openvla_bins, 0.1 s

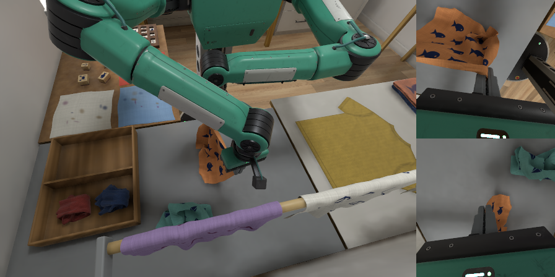R 88 93 577, -4 53 85, -94 28 -21, 2. L 17 -72 675, 1 51 86, -38 -80 47, 2. Base. Camera 719, 3 -52 -85

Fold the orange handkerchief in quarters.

134 130 132 128 128 130 0 135 130 133 128 128 128 1 128 128 128
